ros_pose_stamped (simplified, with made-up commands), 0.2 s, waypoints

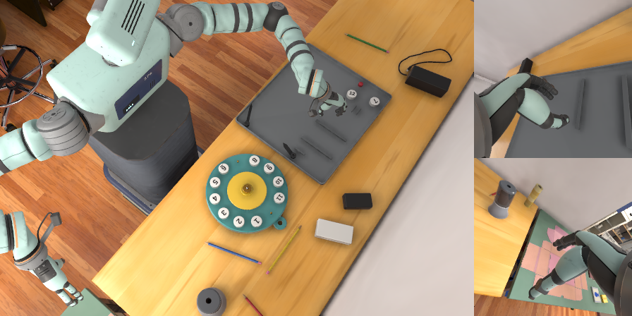R 361 -481 263, 1 0 -100, 94 -34 1, 81, tips 13 -10 103, 18 89 104, 3 90 105. L 582 379 98, 0 -1 -100, -71 -71 1, 42, tips 13 -12 104, 20 -66 105, 5 -66 105. Base. Camera 718 -310 1198, -23 31 -92, 79 61 1
right_pose: {position: {x: 0.3610, y: -0.4809, z: 0.2626}, orientation: {x: 0.818, y: 0.576, z: 0.004, w: 0.001}}
right_gripper: {position: 0.0806}
right_thumb: {thumb_x: 0.0126, thumb_y: -0.0104, thumb_z: 0.1033}
right_index: {index_x: 0.0178, index_y: 0.0890, index_z: 0.1043}
right_middle: {middle_x: 0.0034, middle_y: 0.0896, middle_z: 0.1053}
left_pose: {position: {x: 0.5824, y: 0.3794, z: 0.0976}, orientation: {x: 0.923, y: -0.384, z: 0.001, w: 0.004}}
left_gripper: {position: 0.0416}
left_thumb: {thumb_x: 0.0129, thumb_y: -0.0119, thumb_z: 0.1040}
left_index: {index_x: 0.0199, index_y: -0.0662, index_z: 0.1051}
left_middle: {middle_x: 0.0054, middle_y: -0.0661, middle_z: 0.1050}
base: {forward: 0.0000, left: 0.0000, turn_left: 0.000}

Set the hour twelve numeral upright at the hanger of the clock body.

right_pose: {position: {x: 0.3611, y: -0.4810, z: 0.2624}, orientation: {x: 0.818, y: 0.576, z: 0.004, w: 0.000}}
left_pose: {position: {x: 0.5854, y: 0.4407, z: 0.0971}, orientation: {x: 0.947, y: -0.323, z: 0.001, w: -0.002}}
left_gripper: {position: 0.0417}
left_thumb: {thumb_x: 0.0129, thumb_y: -0.0120, thumb_z: 0.1040}
left_index: {index_x: 0.0199, index_y: -0.0660, index_z: 0.1051}
left_middle: {middle_x: 0.0052, middle_y: -0.0665, middle_z: 0.1050}
base: {forward: -0.0001, left: 0.0000, turn_left: 0.000}
